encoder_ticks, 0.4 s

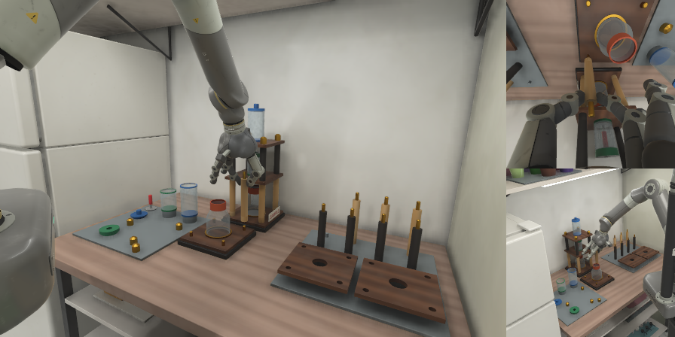R joints -5 35 26 101 -32 29 -78, 651 294 194, 33 22 -92, -43 90 7, 15, tips 0 -20 175, 30 99 175, 0 17 177, -30 99 175. Torso joints 799. Base. Camera 187 -419 417, 56 80 -21, 82 -57 2
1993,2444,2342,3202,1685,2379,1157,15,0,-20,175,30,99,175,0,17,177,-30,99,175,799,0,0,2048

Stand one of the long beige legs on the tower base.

1992,2447,2340,3204,1685,2374,1159,0,0,6,162,30,99,175,0,-24,154,-30,99,175,799,0,0,2048
